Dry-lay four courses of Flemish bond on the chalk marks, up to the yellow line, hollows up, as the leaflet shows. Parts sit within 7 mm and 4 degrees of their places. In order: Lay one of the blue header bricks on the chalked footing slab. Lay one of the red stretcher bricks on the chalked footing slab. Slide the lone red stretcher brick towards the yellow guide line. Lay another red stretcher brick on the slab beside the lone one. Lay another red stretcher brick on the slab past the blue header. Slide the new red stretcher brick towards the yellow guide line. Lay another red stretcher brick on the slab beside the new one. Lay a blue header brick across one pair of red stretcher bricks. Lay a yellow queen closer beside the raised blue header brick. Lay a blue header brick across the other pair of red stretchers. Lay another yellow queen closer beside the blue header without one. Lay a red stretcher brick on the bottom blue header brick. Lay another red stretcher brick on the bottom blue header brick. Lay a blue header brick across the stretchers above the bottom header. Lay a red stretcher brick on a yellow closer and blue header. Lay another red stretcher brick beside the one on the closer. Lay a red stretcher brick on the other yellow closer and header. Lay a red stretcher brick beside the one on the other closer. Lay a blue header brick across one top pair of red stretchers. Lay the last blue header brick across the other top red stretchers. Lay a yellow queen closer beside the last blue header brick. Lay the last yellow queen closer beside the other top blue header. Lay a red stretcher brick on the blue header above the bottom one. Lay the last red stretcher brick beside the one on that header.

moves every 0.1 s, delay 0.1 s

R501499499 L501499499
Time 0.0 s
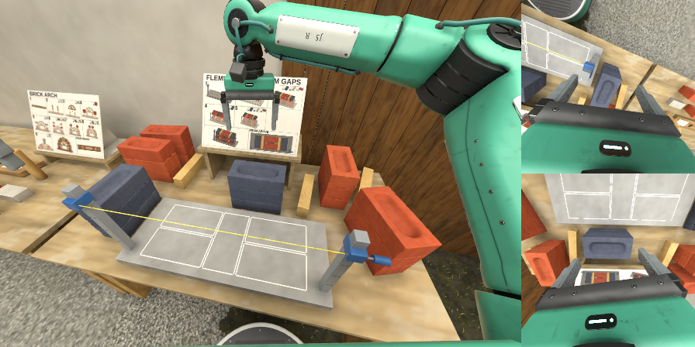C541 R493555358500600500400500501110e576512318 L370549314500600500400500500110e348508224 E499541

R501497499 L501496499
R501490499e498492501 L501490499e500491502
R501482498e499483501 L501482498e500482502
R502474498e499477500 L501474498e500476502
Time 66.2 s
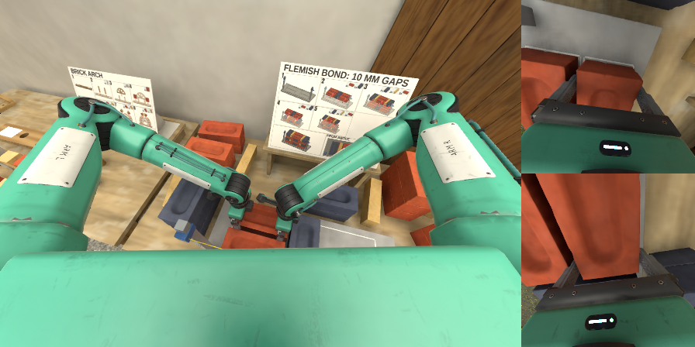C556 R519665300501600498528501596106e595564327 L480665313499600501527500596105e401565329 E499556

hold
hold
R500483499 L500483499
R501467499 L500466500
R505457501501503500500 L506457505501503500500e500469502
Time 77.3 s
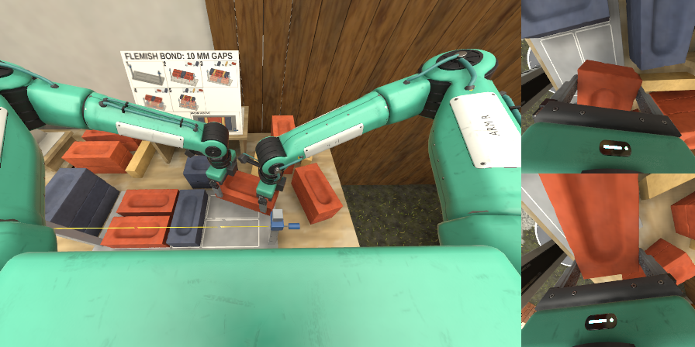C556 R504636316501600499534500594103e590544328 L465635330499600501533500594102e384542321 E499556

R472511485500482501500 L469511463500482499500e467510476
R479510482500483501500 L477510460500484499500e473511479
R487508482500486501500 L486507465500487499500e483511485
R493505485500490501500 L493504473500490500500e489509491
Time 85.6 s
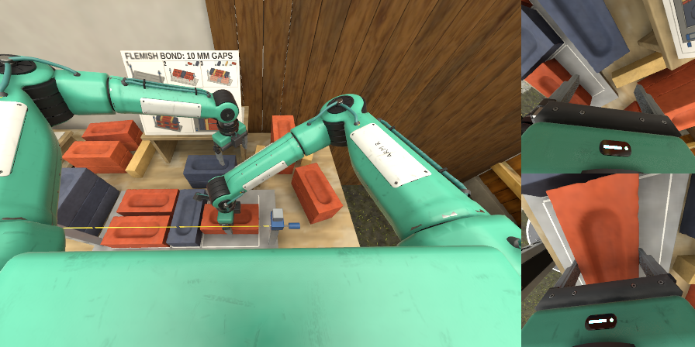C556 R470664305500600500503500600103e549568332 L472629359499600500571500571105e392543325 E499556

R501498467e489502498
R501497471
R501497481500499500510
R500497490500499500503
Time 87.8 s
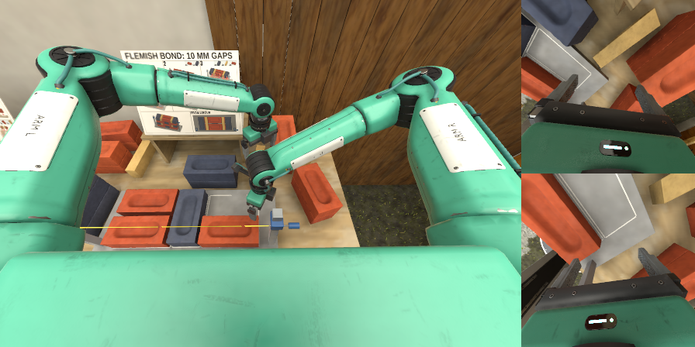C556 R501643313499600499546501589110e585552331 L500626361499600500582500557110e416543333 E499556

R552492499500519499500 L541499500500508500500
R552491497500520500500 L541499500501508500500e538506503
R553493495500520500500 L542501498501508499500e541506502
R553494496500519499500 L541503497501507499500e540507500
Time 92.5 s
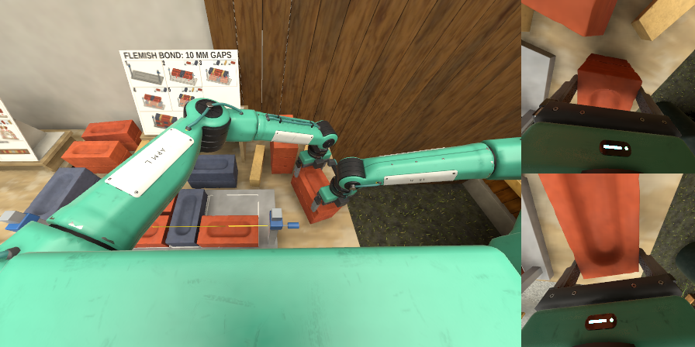C556 R561654314499600499596501527103e639555292 L549653355499600500596501529102e466566328 E499556

R481466496501489500500e491484510 L468468490501490499500e465472512
R473471496501485500500e487484517 L455470487500485499500
R469479497501482501500 L448478486500483500500
R468487497500481501500 L447487484500482500500
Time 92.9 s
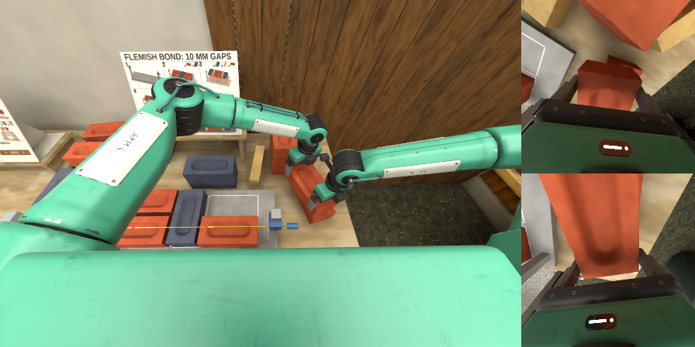C556 R552644313500600500589501546103e635550298 L533643351499600501588500547102e448556334 E499556

R468490497500481500500 L447491482500481500500
R468492498501481500500e472494527 L447492481500481499500e450487500
R467493498501481501500e470493526 L448493480500481500500e452486497
R466493499500481501500 L448493480499481500500e453490495
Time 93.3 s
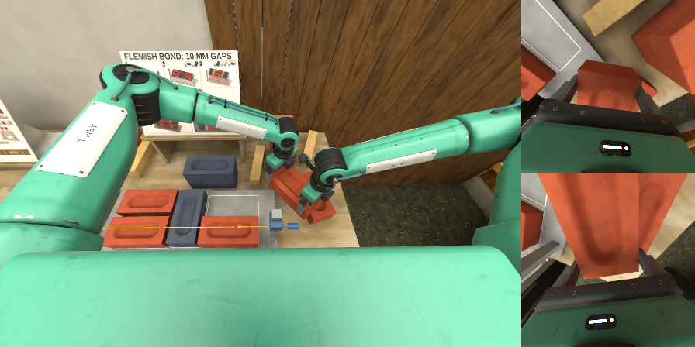C556 R540642313500600499573501569103e623548310 L511641344499600501572500570102e427550334 E499556

R465493500500481501500 L449493480499481500500e452493492
R464494500501481500500 L450494479500481499500e452493490
R464494501501481500500 L451494479500481499500
R463493502501481501500 L451493479500481499500e454491485
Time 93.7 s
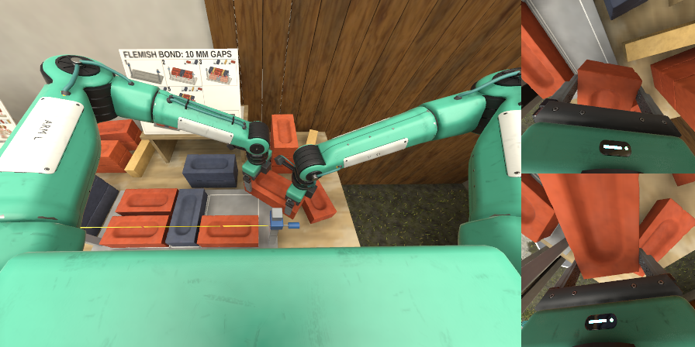C556 R528641314501600499554501584103e613548317 L492640337499600501553500585102e412548332 E499556

R461496503500480501500 L451496479499481500500e453494482
R459494508501481501500 L451494484500481500500e453494479
R457495512501481501500 L451495488500481500500e452497476
R456497516501481501500 L451497492500482500500e454497474
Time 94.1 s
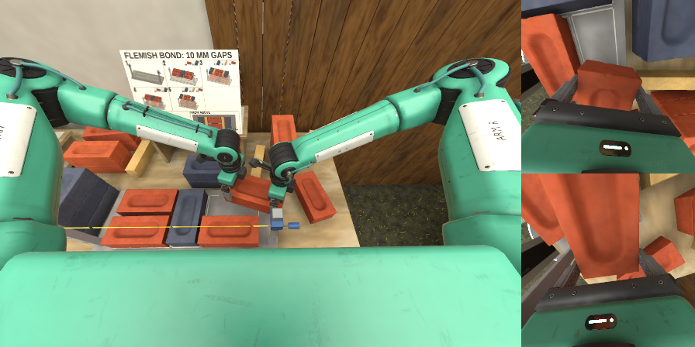C556 R512641317500600499529501596103e597547326 L472639330499600501528500596102e392544325 E499556

R457500516501482501500 L454500493500483500500e458500473
R463501514501485501500 L462501495500485500500e466502476
R472502509501489501500 L472502495500489500500e475503481
R482501505501492501500 L483501497500493500500e485502488
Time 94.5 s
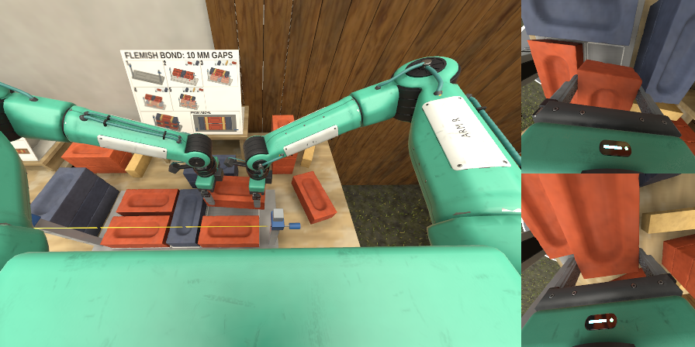C556 R496642324501600499506501600103e581548331 L454641328499600500505500600102e375545315 E499556

R490499502501495501500 L491500498500495500500e491501493
R496497501 L497497499
hold
hold
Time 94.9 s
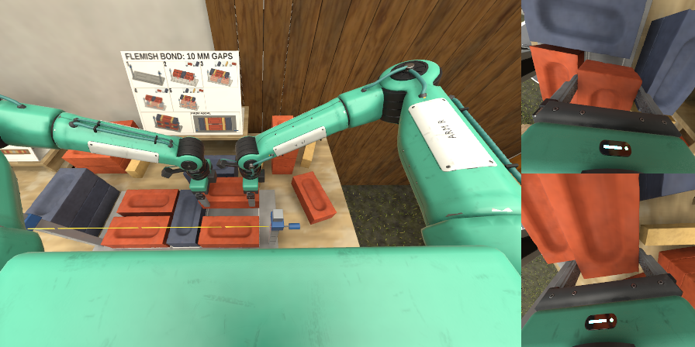C556 R491644326501600499501501600103e575550333 L450643327499600501500499600102e370546311 E499556

hold
R501504498 L503505499
R502514497 L503515499
R501527497 L503527499500500500500
R501533497 L502534499
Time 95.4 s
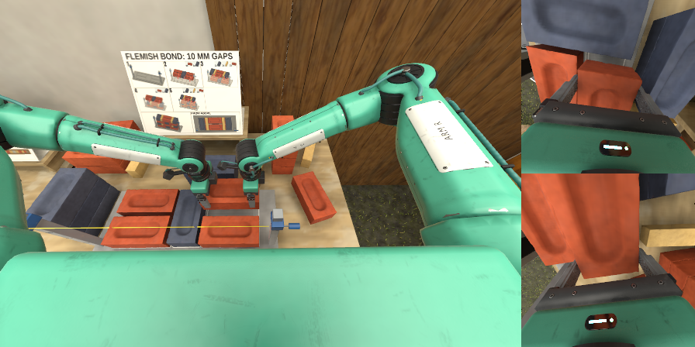C556 R492649326501600499501501600103e574555333 L450648327499600501500499600102e371550313 E499556

R499531494 L501532496
R497523492 L499523494
R497514493 L500514494e497518497
R499512495500500501510 L502512496500500499510e499519497
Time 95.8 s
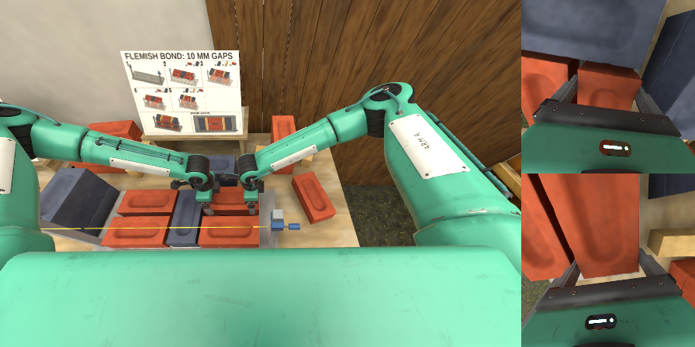C556 R491663324501600499501501600103e571563332 L449662326498600501500499600102e372559312 E499556

R500506497500500501503 L503506499500500499503e499512498
R502502498500500501500 L501502499
hold
hold
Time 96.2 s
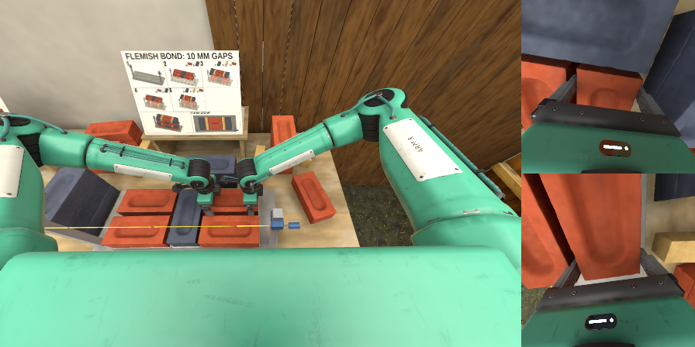C556 R490665324500600500501500600106e571565333 L449664326499600501500499600105e372562313 E499556

hold
R502499499
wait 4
R502499499 L502499499
R503499499 L503499500
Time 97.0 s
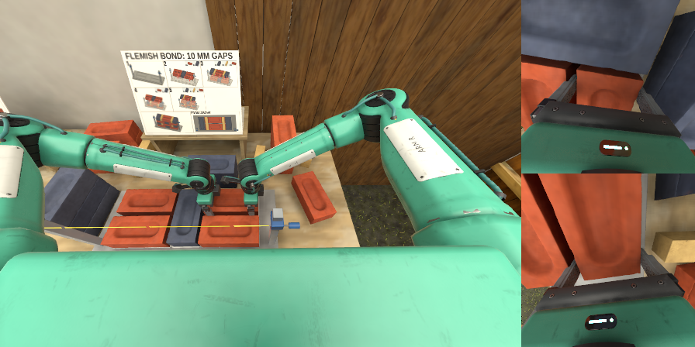C556 R490665324500600500501500600106e571565333 L449664326499600501500499600105e372562312 E499556

hold
hold
hold
R501482499 L500482499
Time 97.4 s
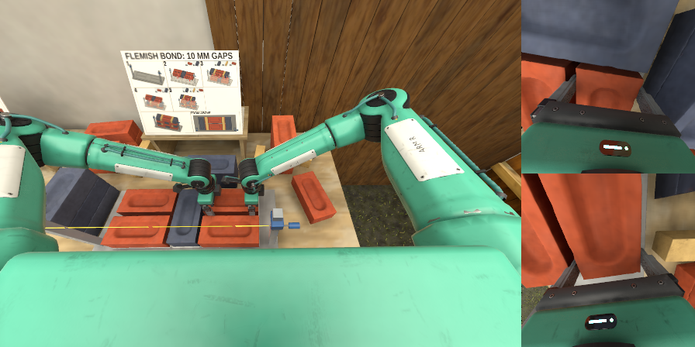C556 R491665324500600499501501600106e572565333 L450664326499600501500499600105e372562313 E499556

R500466500e506476502 L499466500
R496457505 L496457505
R490459512500500500505 L490459512500500501504e489474492
R483464523e497485501 L483464523e488475489
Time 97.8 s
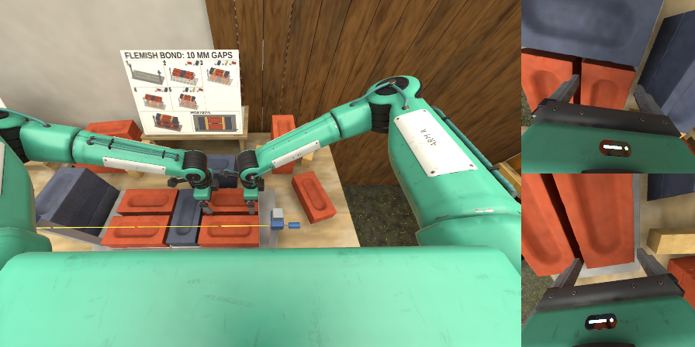C556 R490654325500600500501500600106e573556333 L449653327500600501500499600105e369555311 E499556

R477470532e485487500 L477471532e488480488
R474478537 L474478538e488487488
R472481541 L472481542e493490492
R473487541 L472487542e497495496
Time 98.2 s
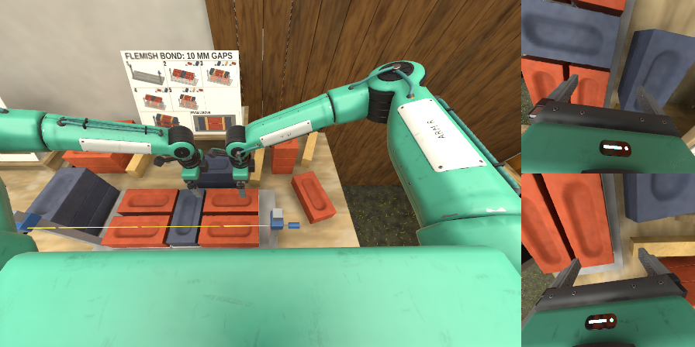C556 R480641340500600499501501600110e565551334 L439640342499600500500500600110e363547305 E499556

R474490541 L474489541e498497498
R477491537 L478491536e501498501
R481493530 L481493530e504499504
R486495522 L486495522
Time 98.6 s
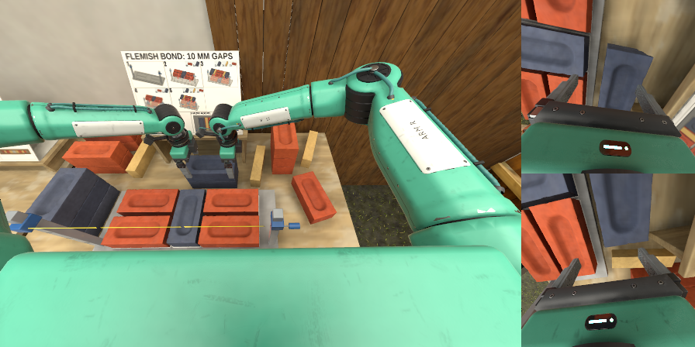C556 R471637355500600499501501600110e557552334 L430636356500600500500500600110e362546304 E499556

R491496515 L491495516
R495498510 L495497509
R497498506 L497498505500501500500
L499499502
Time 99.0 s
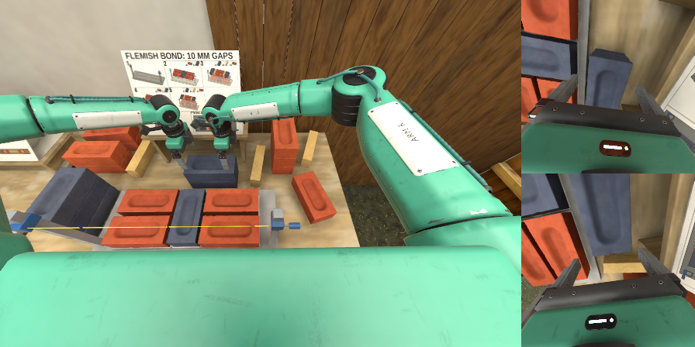C556 R466636363500600499501501600110e551553334 L425635364500600500500500600110e363545305 E499556

hold
R501499499
hold
R501500499 L500500499
R501506499 L500506499
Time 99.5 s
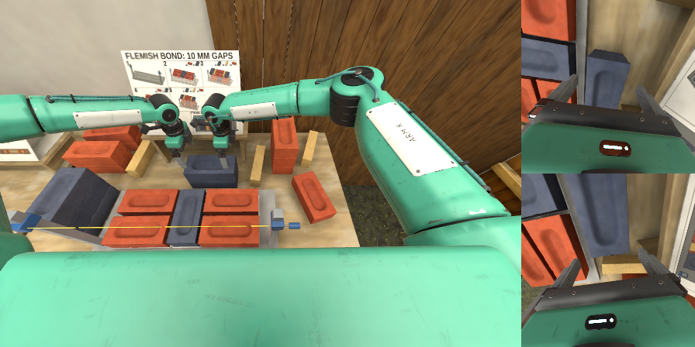C556 R466636363500600499501501600110e550553334 L425635365500600500501500600110e363545305 E499556

R501515499 L500514499
R501527499 L501526498500499500500
R501534500499500500500 L500533499
R501532500 L500532499e507514508
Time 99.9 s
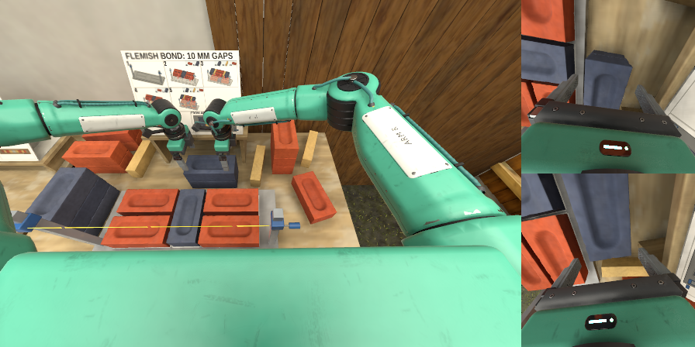C556 R466644364500600499501501600110e548560333 L424643365500600500500500600110e364551306 E499556

R501526499 L501525499
R501517498 L502517499
R501512498 L501512498
hold
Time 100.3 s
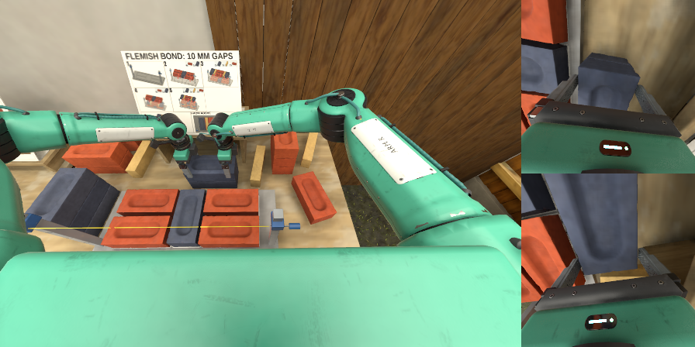C556 R466654363500600498501502600110e547565332 L424653365500600500500500600110e366554308 E499556

R501501499
hold
R501499499501500500460 L501499499500500500460
R501499499500500500460 L501499499500500500460
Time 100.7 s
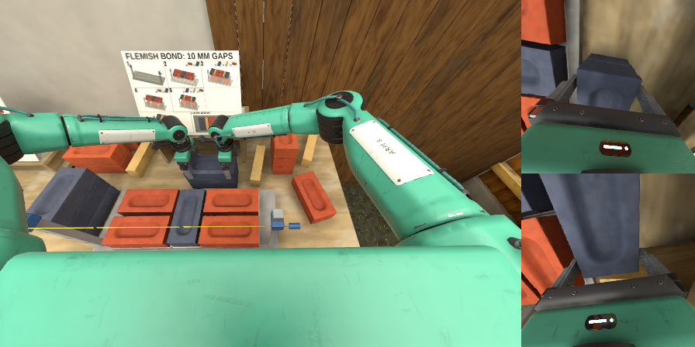C556 R466656363500600499501501600110e547565332 L424654365500600500500500600106e366555308 E499556

R501499499500500500460 L501499500501500500460
R501499499500500500490 L501499500501500500490
R501499499500500500490 L501499500501500500490
R501499499500500500490 L501499500501500500490
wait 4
R501490498 L501491499
R502481496500501500500 L502481499501501500500
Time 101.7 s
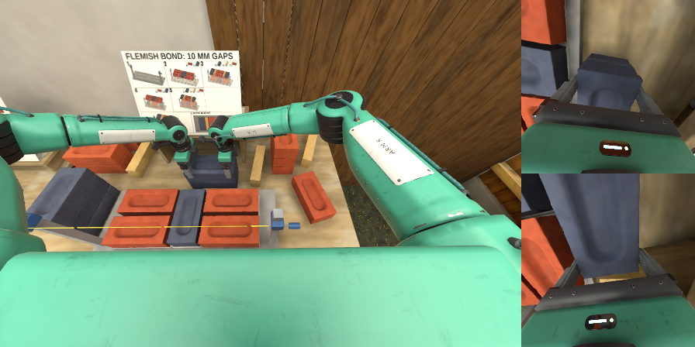C556 R466656364500600499501501600103e547565333 L424654365500600500500500600102e366555308 E499556

R506468487500506500500 L506468496501506500500
R511462476500511501500 L511461492501511501500
R515462468500515501500 L516461491501515501500e503482502
R515470467500517500500 L519470492501517500500e506485505
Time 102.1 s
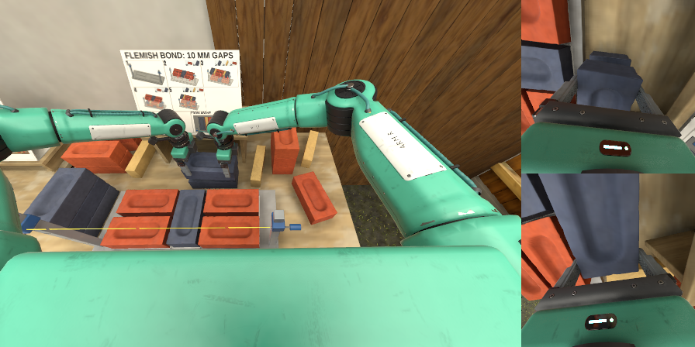C556 R468647358500600499510501600103e552558333 L427646362500600500508500600102e365551305 E499556

R514479467499518500500 L520479494501518500500
R513484468499518500500 L520484494501518500500
R512487467499518500500 L521487493501519501500
R512487467499518500500 L522487492501519501500
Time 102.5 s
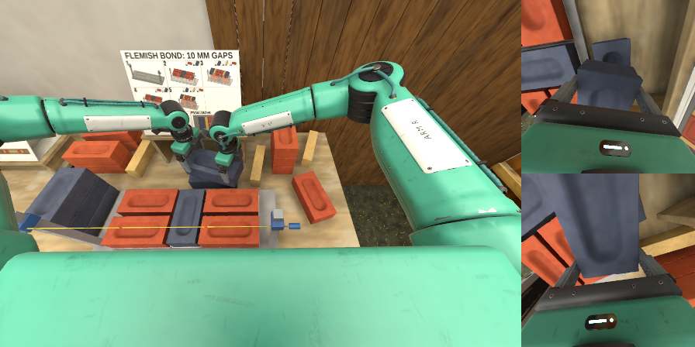C556 R473638343500600500539500592103e561549333 L435637360500600500538500593102e367545308 E499556

R511488468499518500500 L523488492501518500500
R510489468499518500500e505490499 L524488492501519500500
R509490469499518500500 L524489491501519500500e512495510
R508490469499518499500 L525489491501519500500e515494512
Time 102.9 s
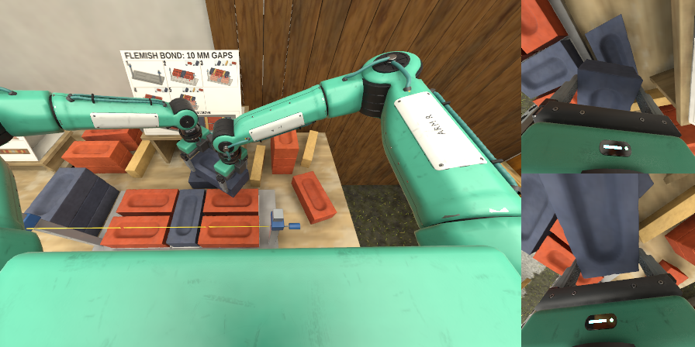C556 R476635332499600500560500580103e564546333 L443633357500600499559501581102e370544311 E499556

R508489470499518499500 L526488490501518500500e514494511
R507491469499518500500 L527490489501519500500e516498512
R506490472499518500500 L527489489501518500500e517497512
R506490472499518500500 L527489488501519500500e516496511
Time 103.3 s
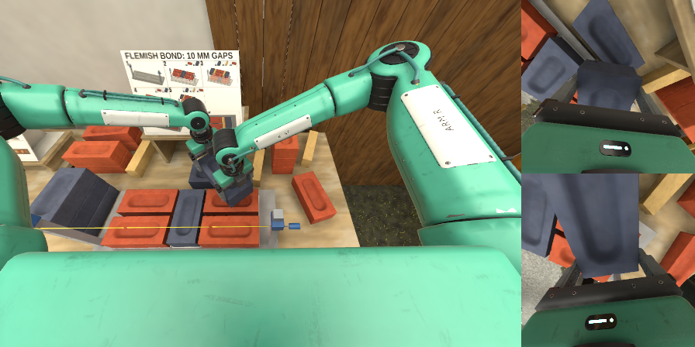C556 R479633319500600500582500558103e564542333 L455631353500600499581500559102e377543316 E499556

R506490472499518500500 L528489487501518500500e517496511
R505490473500518500500 L529489486501519500500e520495512
R506490473499519500500 L530489485501519500500
R506491474499518500500 L530490484501518500500
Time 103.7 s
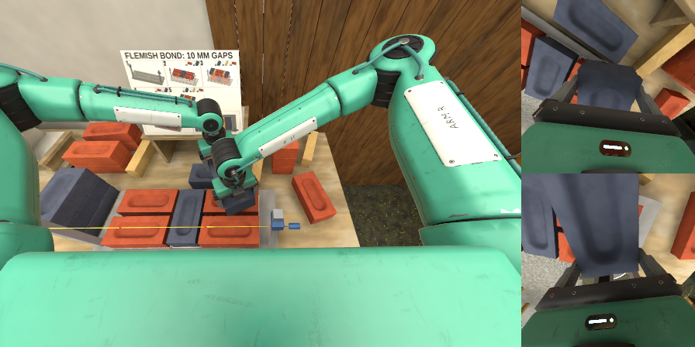C556 R481630308500600500594500533103e563539333 L466628347500600500594500535102e385541321 E499556

R507492475499517500500 L532491483501518500500
R508493476499516500500 L531492483501517500500
R509494480500513500500 L528493484501514500500
R508495483500510500500 L523493487501510500500e518497508
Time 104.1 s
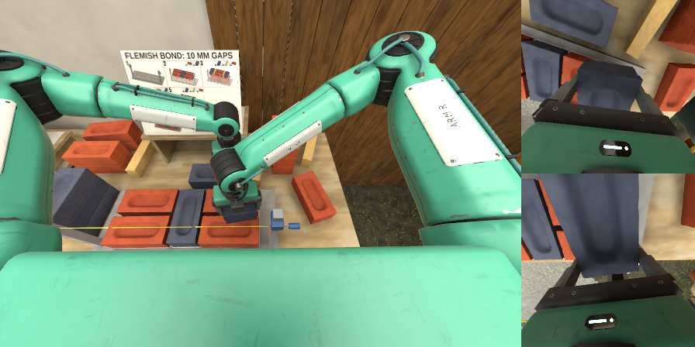C556 R483628300500600500599500511103e562539333 L477627341500600500599500513102e392541324 E499556

R506495488499506500500 L515494491501507500500e515498506
R504495492499504500500 L509495494500504500500e508498503
R502496495 L505495497e506499502
L502496499501501500500e503501501
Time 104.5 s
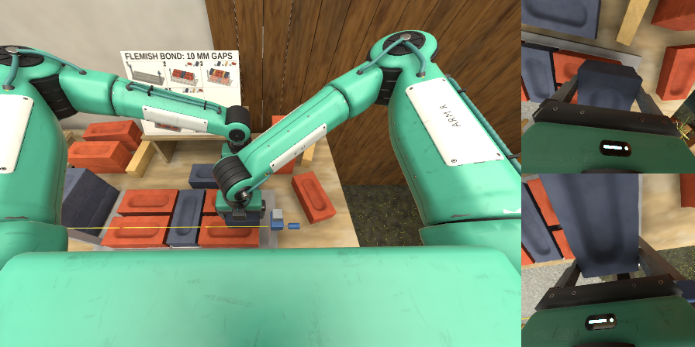C556 R485627296500600500600500500103e563539333 L484626337500600500600500502102e397540327 E499556

Le500499500
hold
R500498498 L500496500
R500503498 L500502500
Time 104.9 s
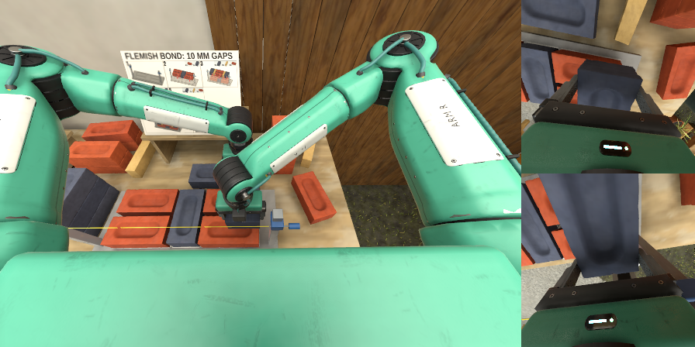C556 R485627295500600500600500499103e563539333 L484627337500600500600500501102e398540327 E499556

R499512497500500500500 L499511499
R499524497 L499523500501501500500
R499531497 L500531499e506517504
R500529495 L500529497
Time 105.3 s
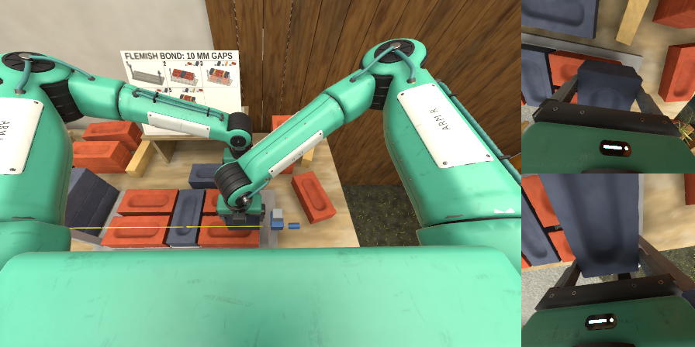C556 R485634295500600500600500499103e561543334 L484633337500600501600500500102e398544328 E499556

R500522491 L500521494
R500513484 L501513487
R501508480 L501507482
R501505484 L500505486
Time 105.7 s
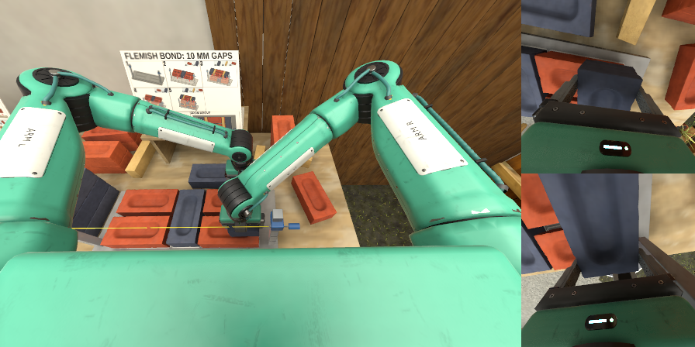C556 R484645292500600500600500498103e557552334 L484644334500600501600500500102e400550329 E499556

R500509492500499500510 L500508494500500500510
R500506497500500500503 L500505499500500500503
R501502499500500500500
R501500499
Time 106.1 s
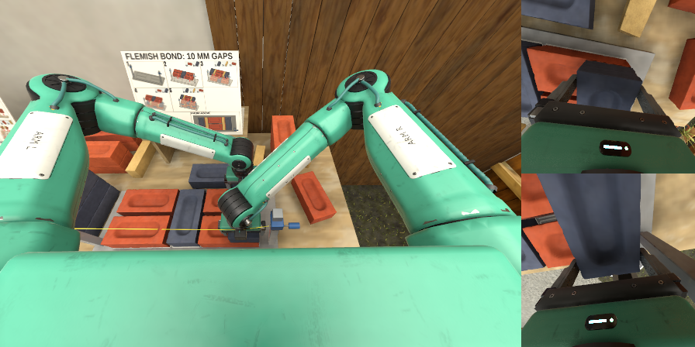C556 R484649289500600500600500498106e555555334 L484648331500600501600500500105e401553329 E499556

hold
hold
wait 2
R500483513 L501483513
R499468525 L499467527
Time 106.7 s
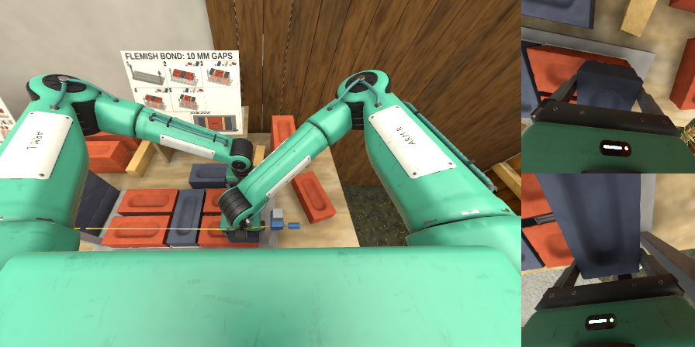C556 R484649289500600499600500499106e556556334 L483648331500600501600500500105e401553329 E499556

R495467528e513472500 L493464534501499501500e492477496
R493477522500501500461 L484474532500497501500e488484494
R500482525500503500500 L471479529500495500500e478487489
R513484530501503500500 L460481525500494500500
